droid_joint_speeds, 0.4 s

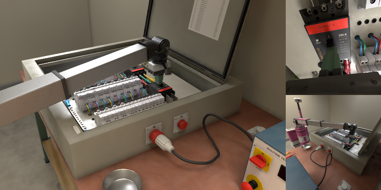R joints -8 94 334 361 0 -94 -81, 1159 176 81, 0 0 -100, -100 1 0, 0. Camera 474 -790 694, 45 73 -51, 85 -52 0

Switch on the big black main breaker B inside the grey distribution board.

[0.00, 0.02, 0.001, 0.000, 0.01, -0.02, -0.01, 0.57]
